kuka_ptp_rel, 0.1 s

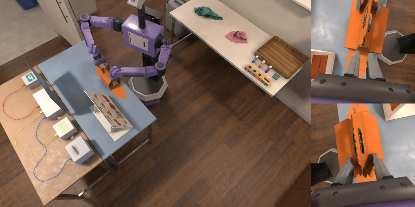R joints 107 70 73 123 86 68 -38, 460 -168 134, 18 46 -87, 93 -37 0, 46. L joints 97 22 89 81 90 92 -82, 510 -28 174, -16 -41 -90, -93 37 0, 20. Torso joints 691. Base. Camera 1169 717 1574, -39 -20 -90, -48 88 1

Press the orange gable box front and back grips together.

R: PTP_REL {A1 -0.21, A2 -0.08, A3 -0.16, A4 -0.07, A5 -0.09, A6 -0.28, A7 0.05}
R: GRIP(36.3)
L: PTP_REL {A1 0.15, A2 0.64, A3 -1.92, A4 -0.21, A5 -1.60, A6 0.10, A7 -1.18}
L: GRIP(12.2)
